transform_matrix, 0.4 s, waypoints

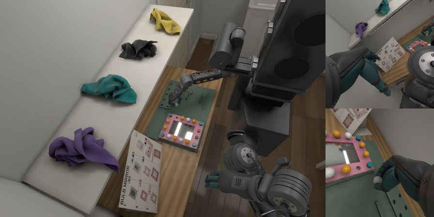R 464 -176 100, -6 -5 -100, 77 63 -7, 21, tips 15 27 124, 23 63 125, 6 64 125, -10 43 56. L 71 374 574, 0 0 -100, -100 0 0, 96, tips 15 12 123, 21 -106 124, 4 -106 125, -13 -107 122. Base. Camera 159 537 1250, 28 -47 -84, -93 -36 -11
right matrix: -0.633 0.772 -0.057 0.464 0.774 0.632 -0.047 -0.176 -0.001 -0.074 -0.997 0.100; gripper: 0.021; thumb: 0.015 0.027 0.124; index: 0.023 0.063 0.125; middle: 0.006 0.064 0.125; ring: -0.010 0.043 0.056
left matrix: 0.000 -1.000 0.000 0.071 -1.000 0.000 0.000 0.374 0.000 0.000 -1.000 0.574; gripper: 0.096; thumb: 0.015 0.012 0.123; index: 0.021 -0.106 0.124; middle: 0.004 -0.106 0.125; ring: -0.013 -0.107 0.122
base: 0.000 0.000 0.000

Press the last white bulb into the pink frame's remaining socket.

right matrix: -0.755 0.651 -0.084 0.431 0.648 0.759 0.058 -0.098 0.102 -0.011 -0.995 0.090; gripper: 0.006; thumb: 0.016 0.040 0.121; index: 0.022 0.057 0.123; middle: 0.006 0.057 0.123
left matrix: 0.000 -1.000 0.000 0.072 -1.000 0.000 0.000 0.374 0.000 0.000 -1.000 0.574
